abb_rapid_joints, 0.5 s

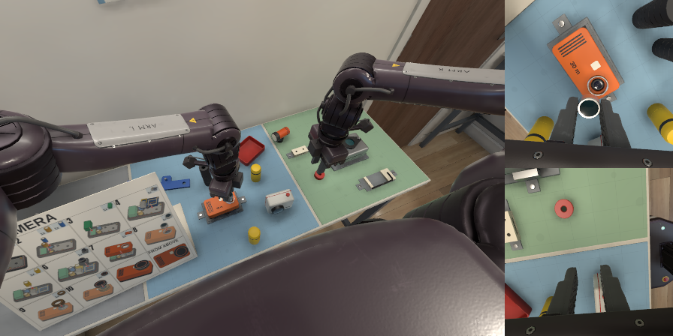R joints 96 82 -110 119 -77 -6 44, 362 -362 166, 0 0 -100, -99 13 0, 25. L joints 89 -9 -114 77 -67 5 46, 418 -98 108, -1 1 -100, 76 -65 -1, 24. Torso joints 869. Base. Camera 119 -35 714, 49 -23 -84, -43 -90 0
T_ROB_R: MoveAbsJ [96.0,81.7,-110.3,119.2,-77.1,-6.5,44.2], vmax, fine, tool0;
T_ROB_R: g_MoveTo 25.5;
T_ROB_L: MoveAbsJ [89.5,-8.9,-114.4,76.5,-66.5,5.4,46.2], vmax, fine, tool0;
T_ROB_L: g_MoveTo 24.2;
Set_torso [869.1];
Set_base [0.0,0.0,0.0];

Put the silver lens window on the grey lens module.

T_ROB_L: MoveAbsJ [84.0,-11.8,-116.6,67.4,-64.3,3.9,48.4], vmax, fine, tool0;
T_ROB_L: g_MoveTo 14.7;
